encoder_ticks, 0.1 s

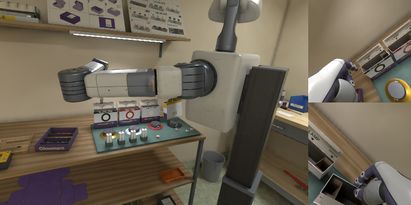R joints 23 57 -19 105 43 -82 40, 533 -404 162, -13 4 -99, 94 -30 -14, 0, tips 15 41 124, 23 52 125, 5 53 125, -10 40 62, -21 39 56. L joints 81 40 -81 90 67 -60 28, 653 144 252, 0 0 -100, -90 43 0, 72, tips 15 12 123, 15 -105 124, 6 -43 75, -10 -40 66, -21 -39 60. Torso joints 790. Camera -190 697 564, 60 -74 -31, -76 -64 7
2309,2691,1831,3244,2533,1114,2506,0,15,41,124,23,52,125,5,53,125,-10,40,62,-21,39,56,2969,2507,1128,3072,2806,1370,2364,72,15,12,123,15,-105,124,6,-43,75,-10,-40,66,-21,-39,60,790

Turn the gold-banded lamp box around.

2296,2733,1840,3251,2658,1185,2302,0,17,56,118,21,44,122,5,47,122,-10,40,60,-20,39,55,2969,2507,1128,3073,2805,1370,2365,72,15,12,123,15,-106,124,6,-44,75,-10,-40,67,-21,-40,60,790
